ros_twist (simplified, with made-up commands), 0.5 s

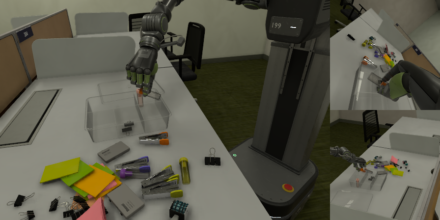R 583 -156 99, 13 2 -99, 81 58 11, 6, tips 16 36 113, 19 66 113, 6 50 66, -12 47 59, -26 45 54. Camera 912 377 381, -52 -70 -49, -79 61 -3

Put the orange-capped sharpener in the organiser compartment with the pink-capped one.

twist: {linear: {x: -0.031, y: -0.074, z: 0.005}, angular: {x: -0.03, y: -0.07, z: 0.26}}
gripper: {position: 0.000}
thumb: {thumb_x: 0.000, thumb_y: 0.002, thumb_z: 0.000}
index: {index_x: 0.000, index_y: 0.000, index_z: 0.000}
middle: {middle_x: 0.000, middle_y: 0.000, middle_z: 0.000}
ring: {ring_x: 0.000, ring_y: 0.000, ring_z: -0.002}
little: {little_x: 0.000, little_y: 0.000, little_z: -0.002}
